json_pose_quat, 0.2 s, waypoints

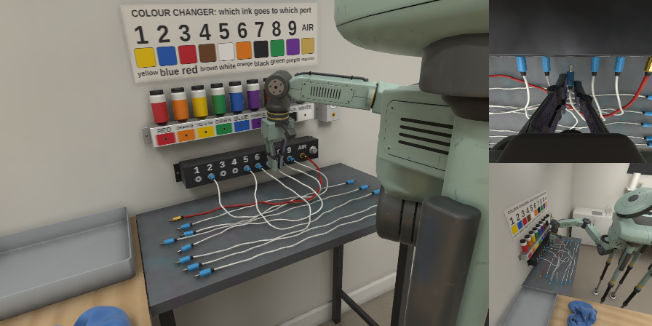R 740 -45 106, 15 0 -99, 0 -100 0, 12. Base. Camera -10 360 416, 88 -35 -33, -40 -91 -8
{"arm": {"position": [0.740, -0.045, 0.106], "rotation": [0.001, -0.997, 0.001, -0.076], "gripper": 0.012}, "base": [0.000, 0.000, 0.000]}

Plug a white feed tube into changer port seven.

{"arm": {"position": [0.742, -0.045, 0.106], "rotation": [0.002, -0.997, 0.001, -0.077], "gripper": 0.000}}
